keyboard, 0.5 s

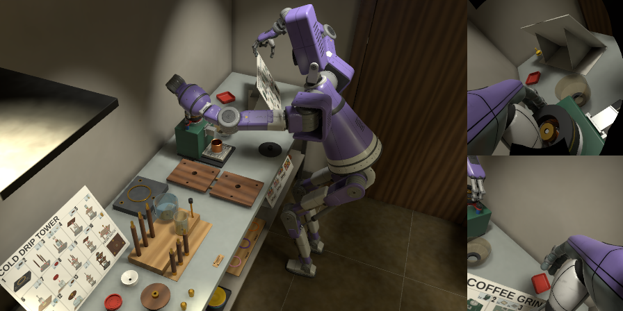R 161 929 1937, 0 100 0, -97 0 25, 61, tips 15 9 125, 24 84 125, 7 85 126, -10 41 66. L -183 1083 1647, 0 100 0, -42 0 -91, 77, tips 16 -1 124, 24 -93 125, 7 -94 125, -10 -42 57. Base. Camera 1313, 0 64 77, 100 -1 0

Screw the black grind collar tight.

R> x1 L> d1 e14 thumb 3 4 0 index 1 -4 0 middle 0 -4 0
